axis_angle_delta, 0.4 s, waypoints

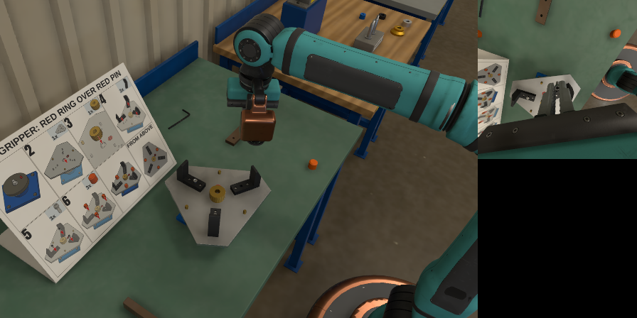R 555 238 197, 1 0 -100, -52 -85 0, 9. Base. Camera 4 715 832, 54 -45 -72, -57 -82 8

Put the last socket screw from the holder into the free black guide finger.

position: -5.9 5.0 -3.7; rotation: 0.00 0.00 1.00 47.6; gripper: 0.0
base: 0.0 0.0 0.0
